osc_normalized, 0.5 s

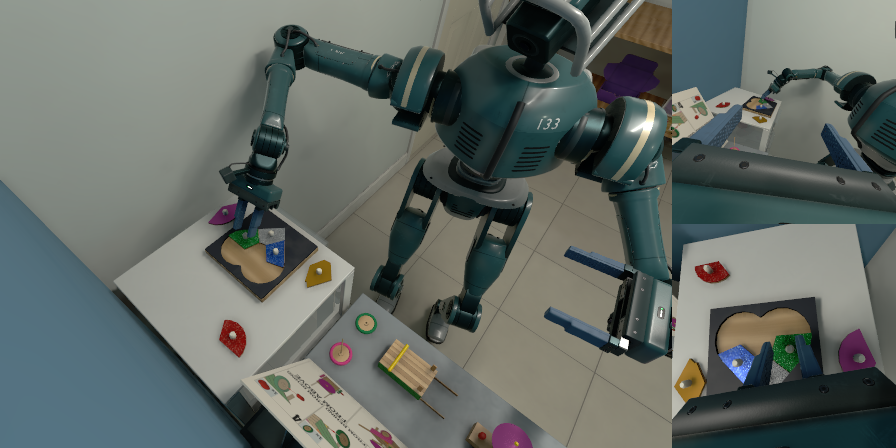R 436 -462 942, 56 -8 -83, -14 -99 0, 32. L 435 135 1155, -15 -99 -7, -99 15 4, 110. Base. Camera 814 -81 1619, -56 -23 -79, -42 91 3

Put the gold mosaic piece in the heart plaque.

[-0.059, 0.525, 0.068, 0.007, 0.028, 0.141, 0.42, 0.000, 0.000, 0.000, 0.000, 0.000, 0.000, -1.00, 0.000, 0.000, 0.000]
